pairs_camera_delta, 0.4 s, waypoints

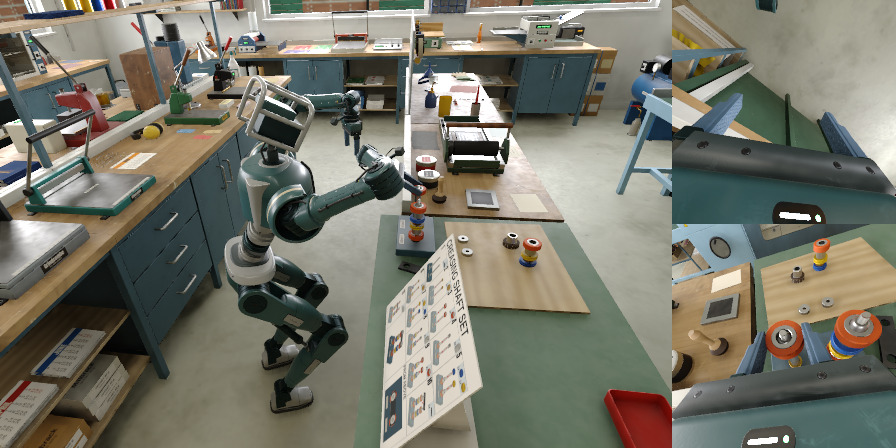R 280 -122 1341, 85 51 15, -18 54 -82, 48. L 69 -333 1714, 4 84 54, -31 -50 81, 110. Base. Camera 807, -4 -84 -54

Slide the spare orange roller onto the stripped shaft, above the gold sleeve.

R: position x=+3 y=+47 z=+30 rotation rx=+0.0 ry=+0.0 rz=-0.1 grip=-8 | L: position x=+0 y=+0 z=+0 | base forward=+0 left=+0 turn_left=+0.0
